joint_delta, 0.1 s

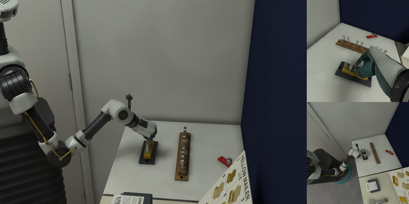R joints 15 13 111 7 -82 46, 529 -282 91, 22 33 -92, 83 -56 0, 1, tips 15 37 124, 16 59 125, 7 45 62, -10 43 56, -22 42 51. Torso joints 375. Base. Camera -86 -1623 1081, 38 79 -48, 90 -44 -1

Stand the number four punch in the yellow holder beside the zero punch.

R495499494499510500499t501507498i501493498m500500500r500499500l501500500 B500500500
